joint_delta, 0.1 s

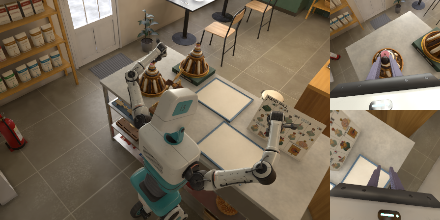R joints 141 43 -122 80 -72 101 87, 503 -364 314, 13 -22 -97, -87 -50 0, 32. L joints 137 64 -125 61 -108 89 60, 493 705 296, 19 54 -82, 95 -32 0, 31. Torso joints 372. Base. Camera -519 -553 1469, 47 50 -73, 77 -64 5

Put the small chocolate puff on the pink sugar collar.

R500499500499500500500500 L485489503461507484478497
